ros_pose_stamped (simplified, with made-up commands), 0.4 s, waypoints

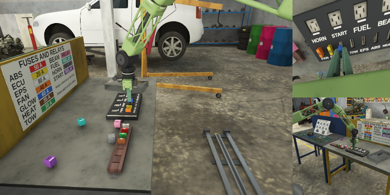R 990 -208 59, 0 0 -100, 39 -92 0, 8. Base. Camera 484 572 510, 42 -81 -42, -89 -45 -2
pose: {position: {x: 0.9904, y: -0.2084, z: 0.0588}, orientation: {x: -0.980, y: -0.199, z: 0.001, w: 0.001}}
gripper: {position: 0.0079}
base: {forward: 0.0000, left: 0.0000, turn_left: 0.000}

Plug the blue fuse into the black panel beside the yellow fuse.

pose: {position: {x: 0.9906, y: -0.2087, z: 0.0484}, orientation: {x: -0.980, y: -0.200, z: -0.001, w: -0.001}}
gripper: {position: 0.0000}
base: {forward: 0.0000, left: -0.0002, turn_left: 0.000}
